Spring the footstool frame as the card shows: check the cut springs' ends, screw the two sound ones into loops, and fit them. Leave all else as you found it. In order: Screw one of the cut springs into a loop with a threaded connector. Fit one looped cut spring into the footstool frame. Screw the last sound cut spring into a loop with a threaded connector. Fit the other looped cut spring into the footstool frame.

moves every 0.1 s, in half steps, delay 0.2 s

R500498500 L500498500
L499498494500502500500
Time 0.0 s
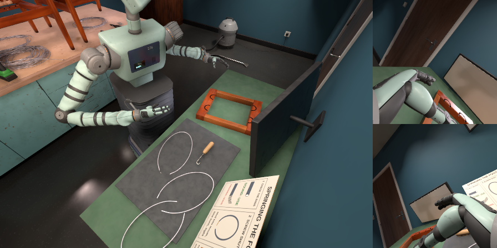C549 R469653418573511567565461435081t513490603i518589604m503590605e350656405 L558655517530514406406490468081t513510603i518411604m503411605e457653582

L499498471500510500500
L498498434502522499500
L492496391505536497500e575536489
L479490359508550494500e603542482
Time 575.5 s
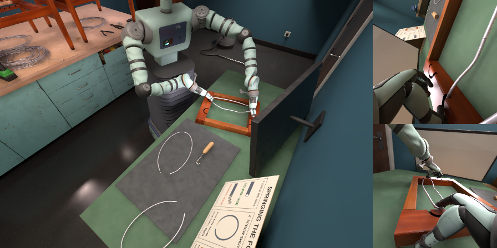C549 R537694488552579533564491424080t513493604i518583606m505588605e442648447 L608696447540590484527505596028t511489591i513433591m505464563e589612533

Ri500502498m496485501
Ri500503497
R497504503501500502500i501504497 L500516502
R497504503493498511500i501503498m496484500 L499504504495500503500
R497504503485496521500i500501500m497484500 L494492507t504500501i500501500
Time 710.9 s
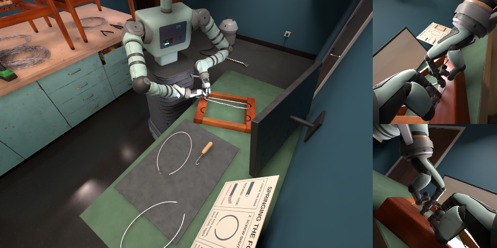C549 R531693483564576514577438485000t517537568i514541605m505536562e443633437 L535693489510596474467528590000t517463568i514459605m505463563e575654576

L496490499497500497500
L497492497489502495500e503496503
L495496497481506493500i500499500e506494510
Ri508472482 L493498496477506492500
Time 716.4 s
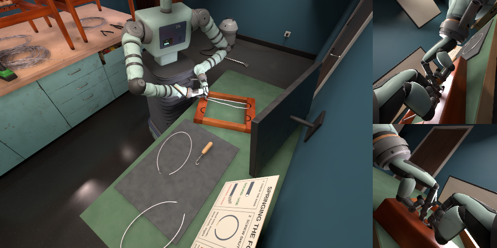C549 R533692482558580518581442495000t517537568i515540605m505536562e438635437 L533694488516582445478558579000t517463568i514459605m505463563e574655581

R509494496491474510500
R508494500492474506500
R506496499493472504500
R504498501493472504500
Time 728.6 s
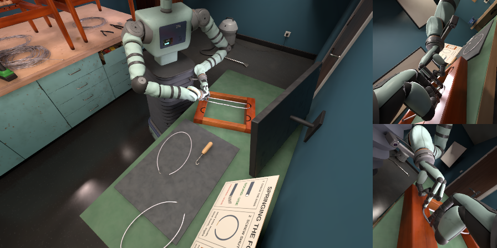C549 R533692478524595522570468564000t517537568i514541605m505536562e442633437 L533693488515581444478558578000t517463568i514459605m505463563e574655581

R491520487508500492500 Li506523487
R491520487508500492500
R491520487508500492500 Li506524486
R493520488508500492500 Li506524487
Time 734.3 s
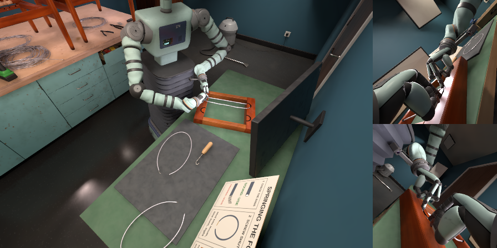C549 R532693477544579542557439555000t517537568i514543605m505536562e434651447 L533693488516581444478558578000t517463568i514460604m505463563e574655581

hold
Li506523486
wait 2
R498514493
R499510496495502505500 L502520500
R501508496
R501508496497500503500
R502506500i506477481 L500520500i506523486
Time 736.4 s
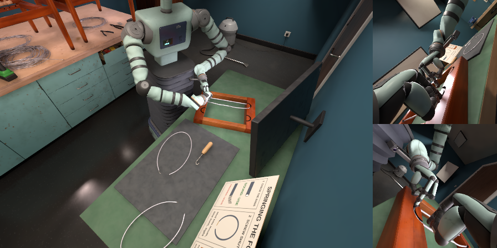C549 R538691475532587539555450567000t517536568i515535603m505536562e445642443 L533693488516582444477558578000t517463568i515462604m505463563e574655581

R500508500
R500508500i499502501 L498520501
R500508500 Li505520489
R500508502
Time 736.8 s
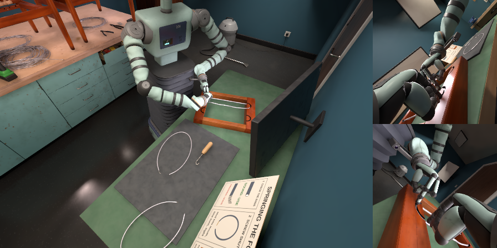C549 R538693475532587539555450567000t517537568i515538604m505536562e446643444 L533693488516582444477558578000t517463568i515462604m505463563e574655581

R498508500i500502501 Li505519489
hold
R500506500i500502501
Li504519489
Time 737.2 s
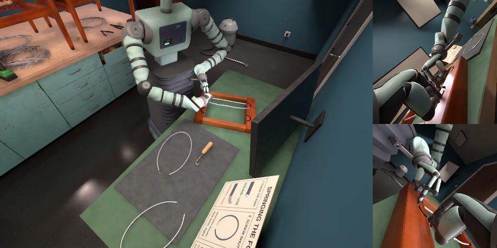C549 R538694475532586539554450567000t517537568i515539604m505536562e446644445 L533693488516582445478558578000t517463568i515461604m505463563e574655581

Ri499502501 Li504519490
R501504502
Li504518490
Li504519489
hold
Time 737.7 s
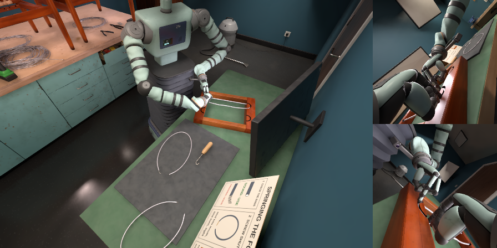C549 R538694475532587539555450567000t517537568i515540604m505536562e446644445 L533693488516582445478558578000t517463568i515461604m505463563e574655581

Li504518490
Ri499503501
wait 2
Li504517491
R501506504
R502506507
hold
R501506506i499504501
R502506509
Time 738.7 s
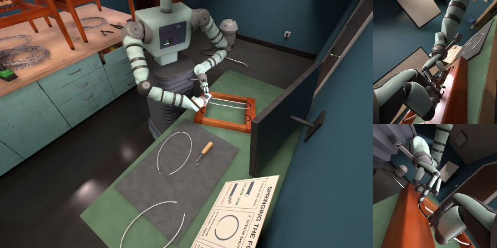C549 R538694475532587539555450567000t517537568i515539604m505536562e446644445 L533693488516582444478558578000t517463568i515461604m505463563e574655581

R502506509i499505502
R500506510i499504502 Li504516492
Ri499505502
Ri498508502
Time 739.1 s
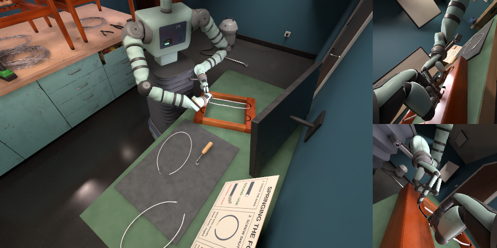C549 R539694476532587538555450567000t517537568i515538604m505536562e446644445 L533693488516582445478558578000t517463568i515461604m505463563e574655581

hold
Ri498509502 Li503516492
Ri498508502
hold
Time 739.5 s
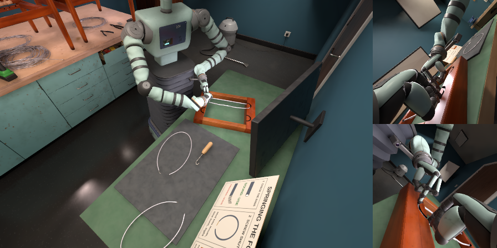C549 R539694476532587538555450567000t517537568i515537604m505536562e446644445 L533693488516582445477558579000t517463568i515461604m505463563e574655581

hold
Li503515492
Ri498509502
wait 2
Ri498509503 Li504516492
Ri498510503 Li504517491
Ri498510503
Ri498511503 Li503516492
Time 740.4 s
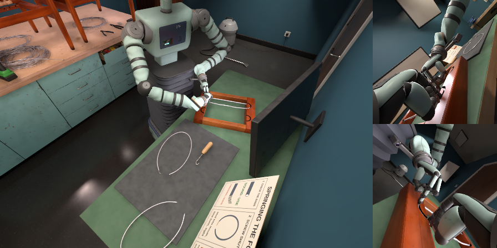C549 R539694476532587538555450567000t517537568i515538604m505536562e446644445 L533693488516582445478558578000t517463568i514460604m505463563e574655581

Ri498512503
hold
hold
Ri498512503
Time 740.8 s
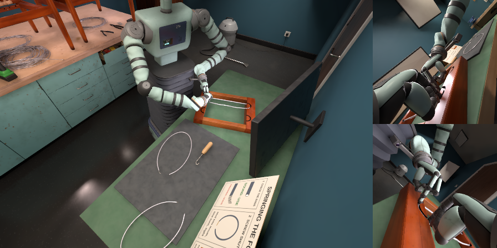C549 R539694476532587538555450567000t517537568i515539604m505536562e446644445 L533693488516582445478558578000t517463568i515460604m505463563e574655581

Li503515493
hold
Ri498513503
hold
Li503515493
hold
Ri498513503
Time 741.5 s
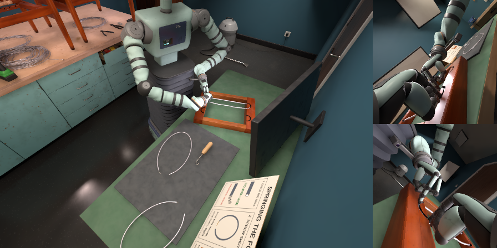C549 R538694476532587538555450567000t517537568i515539604m505536562e446644445 L533693488516582445478558579000t517463568i515461604m505463563e574655581

hold
Ri498514503e513482489
Re522460479
Re526454479
Re531456483 Li503514493
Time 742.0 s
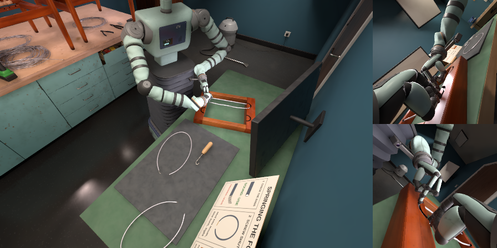C549 R538694476532587538555450567000t517537568i515539604m505536562e447642443 L533693488516582445478558579000t517463568i515461604m505463563e574655581

Re532460487
Re533462492
Ri497515503e536462496 Li503513493
Re537464501
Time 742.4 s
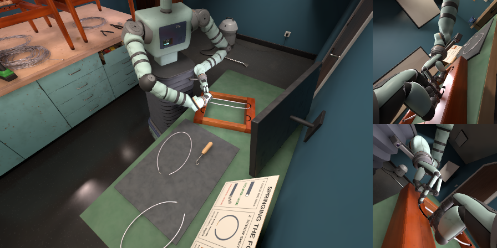C549 R538694476532587538555450567000t517537568i515539604m505536562e452631439 L533693488516582445478558579000t517463568i515460604m505463563e574655581

R502500509 L500516500
R502494507e513486499 L500510500i503514493
R501490504 L498504500i503514493
R500486502i499507501 L498498501
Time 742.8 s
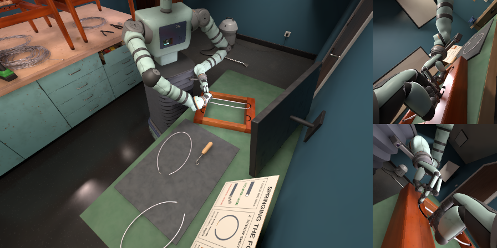C549 R538694476532587538555450567000t517537568i514540605m505536562e458623437 L533693488516582445477557579000t517463568i514460604m505463563e574655581

R498482500i501494499 L498492501
R496482499i501492498 L498488501i502508496
R493486502497510505500i501493498 L505488505498506500500i501506497
R490490506493522511500 L517492506494514499500i499496503e534464502
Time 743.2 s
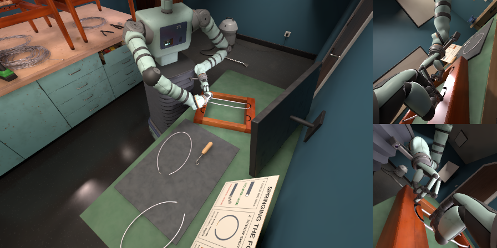C549 R539692476532587538555450567000t517537568i513546606m505536562e458620436 L533692488515583446477556579000t517463568i517470599m505463563e574655581

R488492507490528514500 L521496507492518498500i499494503e539456501
R488494507488530514500i500499500 L521496505490518498500i499494503
R486494507488530514500i500499500 L518498502492516498500i499495502
R486492509490530514500 L515500499492514498500
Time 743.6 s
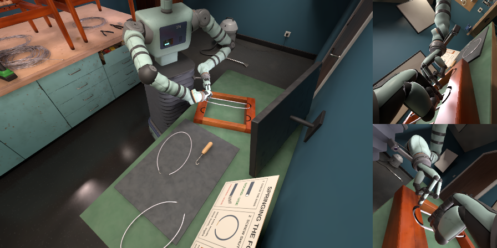C549 R537690476530591528569459559000t517537568i514541605m505536562e455616433 L537691489511580441486560579000t517464568i515464603m505463563e580649582

R487492509490530514500 L513500497492514500500i500498501
R488494507488530514500 L511502497494514501500i500499500
R490496508490528516500 L506506499496510499500
R494498509493526519500 L502508500
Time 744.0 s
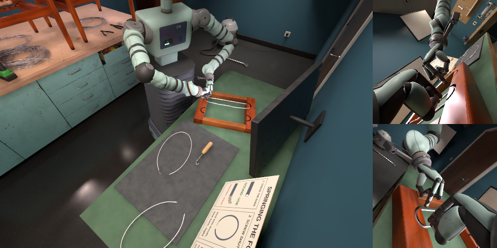C549 R534689478525596514585472544000t517537568i514540605m505536562e452612431 L540691488504576435495565576000t517463568i515460604m505463563e584643584

R498500510496524517500 L500508500i499500500
R498502510498524518500 L498508501i500500501
R496500509497526520500 L498506501
R496500509495524519500 L498506500
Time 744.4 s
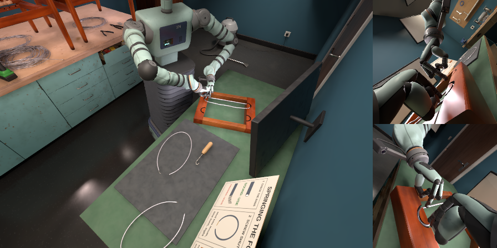C549 R533689479513599506595486526000t517537568i514540605m505536562e455609432 L541693488502575434498566575000t517463568i514460604m505463563e584642584

R496500507496524517500 L498508500
R496502509496524517500 L498508501
R498502508495524519500e542482521 L498508500i499499500
R499502506497524520500e542480523 L498508500
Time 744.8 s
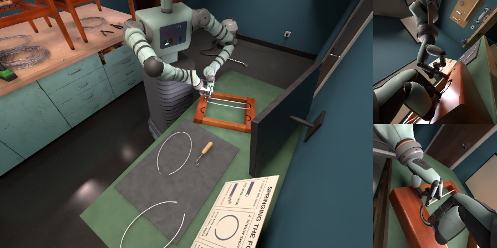C549 R532690481499600502600501507000t517537568i514540605m505536562e462607435 L541694488502575434498566575000t517462567i515460605m505463563e584643584

R499502504497516512500 Li499499500
R500506502499506504500 Lt501501501i500498501
R498508500
R498506500 Lt501502501i500499500
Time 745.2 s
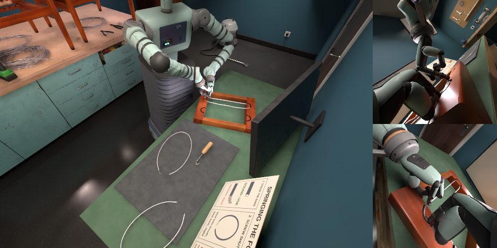C549 R532692482488599501599512493000t517537568i514540605m505536562e469604439 L541695488502575434498566575000t517462567i514459605m505463563e584643584

R498506500 Li500501500
R498506500
R498506500 Lt500502501
R498508500i500503501
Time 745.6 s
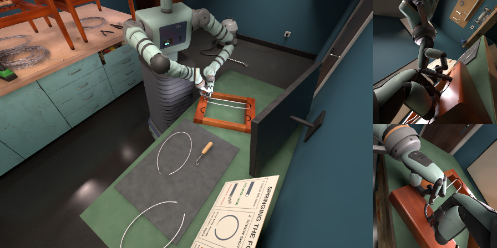C549 R532693482488599501599512493000t517537568i515539604m505536562e469605439 L541695488502575434498566575000t518462567i514459605m505463563e584643584

R498510500 Li500502499
R498512500 Lt500503501
R496512501i499504501
R496512501 Li500503499
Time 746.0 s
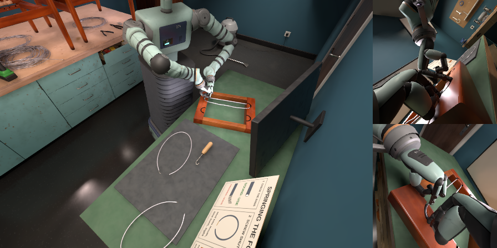C549 R532693482488599501599512493000t517537567i515536603m505536562e470606439 L541695488502575434498566575000t518462567i514458605m505463563e584643584

Ri499505502 Lt500503502
Ri499507502 Li500504499
Li501505499
Ri498508503
Ri498509503 Lt500503502
R494506501 L499502498
R494500501500500498500i498510503 L499496498
R494494499i498511503 L498490500
